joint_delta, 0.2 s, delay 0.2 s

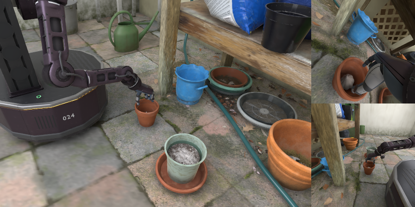R joints -21 28 -1 101 5 -44 28, 347 -312 135, 1 -7 -100, 98 -22 2, 41, tips 12 1 104, 13 73 106, 5 37 56, -8 35 50, -18 35 45. Torso joints 144. Camera -112 -1025 789, 46 64 -62, 83 -56 4

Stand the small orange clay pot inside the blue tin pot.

R404469543562473573525496t500503501i500501500m500500505r500500505l501498504
